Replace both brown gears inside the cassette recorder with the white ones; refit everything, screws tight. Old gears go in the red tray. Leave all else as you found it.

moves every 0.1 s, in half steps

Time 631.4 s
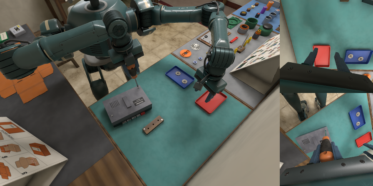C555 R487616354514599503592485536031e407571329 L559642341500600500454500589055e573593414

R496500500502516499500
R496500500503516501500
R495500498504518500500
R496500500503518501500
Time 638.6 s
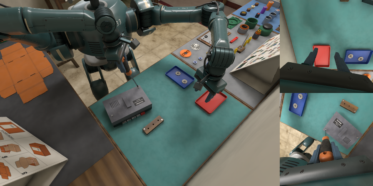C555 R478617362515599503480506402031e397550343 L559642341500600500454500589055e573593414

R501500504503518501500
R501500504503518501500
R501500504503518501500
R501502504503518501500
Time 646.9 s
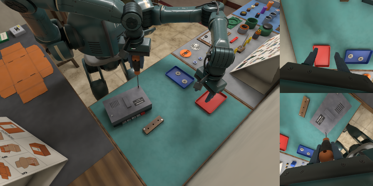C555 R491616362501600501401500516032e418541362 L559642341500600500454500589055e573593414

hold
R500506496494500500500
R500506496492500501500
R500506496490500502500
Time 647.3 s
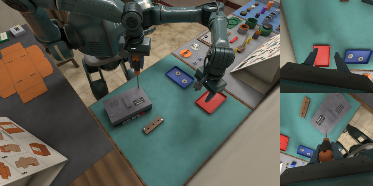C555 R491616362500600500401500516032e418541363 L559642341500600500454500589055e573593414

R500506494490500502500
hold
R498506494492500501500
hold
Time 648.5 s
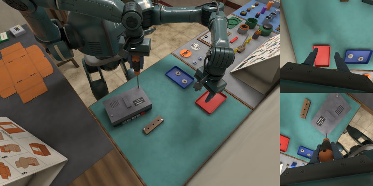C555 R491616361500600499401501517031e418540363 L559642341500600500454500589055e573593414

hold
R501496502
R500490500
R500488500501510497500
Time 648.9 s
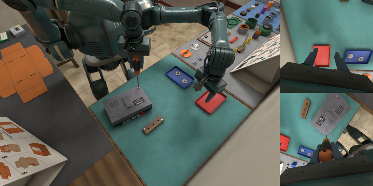C555 R491615361501600499401501517031e417540363 L559642341500600500454500589055e573593414

R500496500499518498500
R500508500500516500500
R500514500500500500500
R500512500500466500500
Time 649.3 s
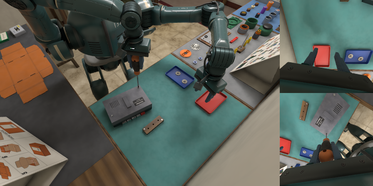C555 R491616361501600499402501522031e417540364 L559642341500600500454500589055e573593414

R500508500502432499500
R500506500502404499500
R499504498502390499500e495530448
R500506500502384499500
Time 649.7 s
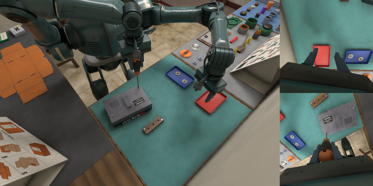C555 R490616361500600499410500456031e417544356 L559642341500600500454500589055e573593414

R502506499502380499500
R501504497502382499500e500538455
R501504497504380499500
R502504499501382497500
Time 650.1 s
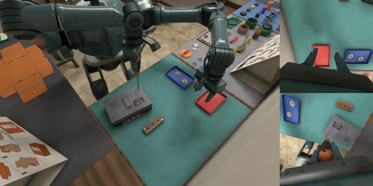C555 R490616361499600500474499404031e417552347 L559642341500600500454500589055e573593414

R502504499501382497500e504536464
R502504499502382499500
R502504499504382499500
R502504499504382499500e506538472
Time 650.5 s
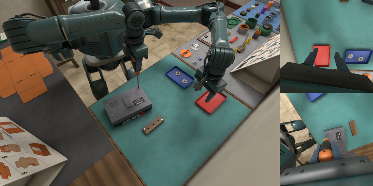C555 R491616362498600499554500416031e419559340 L559642341500600500454500589055e573593414

R503504501504382499500
R503504501501382497500
R503504501502380499500
R503504501504380499500e507536478
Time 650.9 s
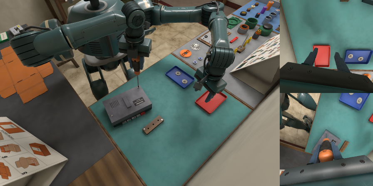C555 R491616362498600498599502484031e421566336 L559642341500600500454500589055e573593414

R503504501504382499500
R501504502504382499500
R501504502504382499500e505534485
R501504502502382499500
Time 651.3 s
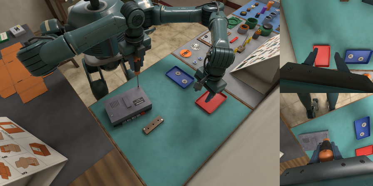C555 R491616362499600497578502562031e423573332 L559642341500600500454500589055e573593414

R501504502502384499500
R501504502502392499500
R501504502502410499500
R501504502502446499500
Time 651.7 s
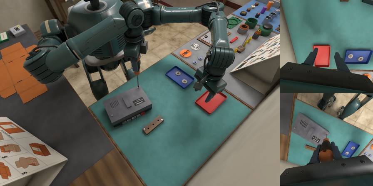C555 R491616362500600498520502598031e424579330 L559642341500600500454500589055e573593414

R501504502502478499500
hold
hold
R500496500e494488502
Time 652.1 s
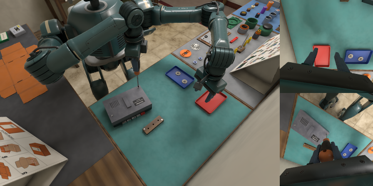C555 R491616362500600498516502599031e424579330 L559642341500600500454500589055e573593414

R500490500502504499500e490472508
R500488500502534499500e485462512
R500494500500568500500e490464512
R500498500500596500500
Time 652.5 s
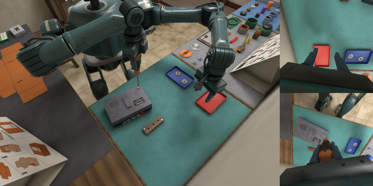C555 R491615362500600498546501589031e422573332 L559642341500600500454500589055e573593414

R500500500500610500500
R500500500500616500500e491468516
R499498498500618500500
R500498500500616500500
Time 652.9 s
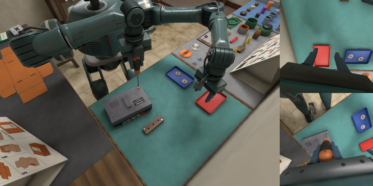C555 R491615362499600498597501526031e420567335 L559642341500600500454500589055e573593414

R500498500500616500500e493466522
R500500500501618502500
R499500498500618500500
R500500500500618500500
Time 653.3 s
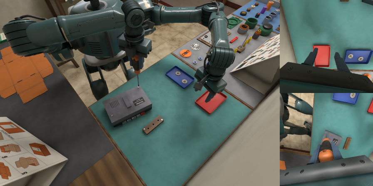C555 R491615362499600499584501445031e419560339 L559642341500600500454500589055e573593414

R500500500498618501500
R500500500499616503500
R500500500500616500500
R500500500500616500500
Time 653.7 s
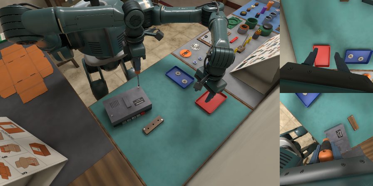C555 R491615362499600500515500401031e418554344 L559642341500600500454500589055e573593414

R498498501500616500500e492464535
R498498501500616500500
R500500500498618501500
R500500500501616502500e501464547
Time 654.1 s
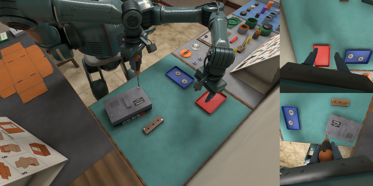C555 R491615361500600500437501422031e416547352 L559642341500600500454500589055e573593414

R500500500501618502500
R501498502500616500500
R501500502498614501500
R500500500498606501500e503482535
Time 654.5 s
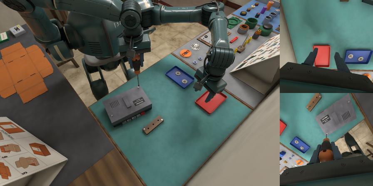C555 R491615361502600500400502494031e417540363 L559642341500600500454500589055e573593414

R499500498500588500500e501494513
R499500498500552500500
R500498500500520500500
hold
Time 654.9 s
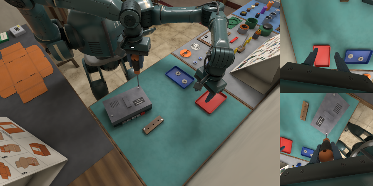C555 R491614361502600499403502526031e417539365 L559642341500600500454500589055e573593414

hold
R497500499501500502500
R497502499
R500508500
R500514500500494500500
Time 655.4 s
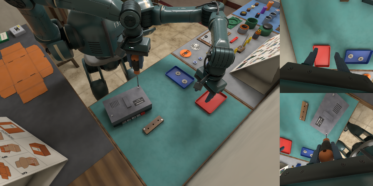C555 R490615361501600500403502526031e417539365 L559642341500600500454500589055e573593414

R500512500500466500500
R500506500502432499500
R500506500502404499500
R500504500502388499500
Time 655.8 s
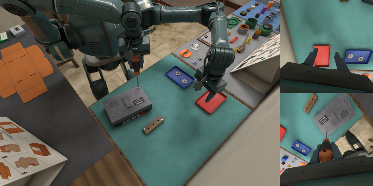C555 R490616361501600500401501485031e417543358 L559642341500600500454500589055e573593414

R500504500502382499500
R499504498502382499500
R499504498502382499500e501536457
R501504497502382499500
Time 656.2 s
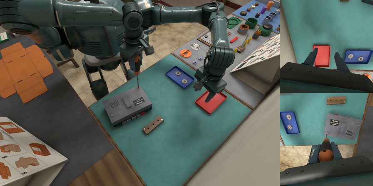C555 R490616361499600500445499417031e417550348 L559642341500600500454500589055e573593414

R502504499502382499500
R502504499502382499500
R502504499502382499500e505536468
R502504499502380499500
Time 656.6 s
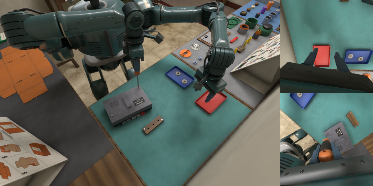C555 R490616361498600499525500403031e418557341 L559642341500600500454500589055e573593414

R502504499502382499500
R502504499504380499500e504538473
R502504499504380499500
R501504502502380499500
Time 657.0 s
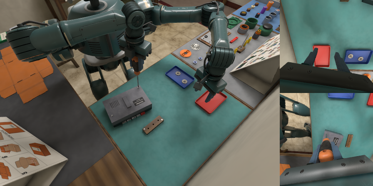C555 R491616361498600498589501454031e420564337 L559642341500600500454500589055e573593414

R501504502501380497500
R501504502502382499500e506534483
R503504501504382499500
R503504501502382499500
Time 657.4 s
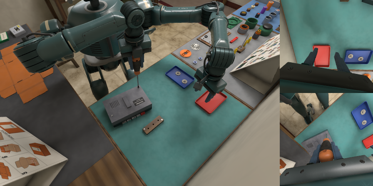C555 R491616362499600497594502535031e422571333 L559642341500600500454500589055e573593414

R501504502502382499500e507532485
R501504502502382499500
R500504500502394499500
R500504500502410499500
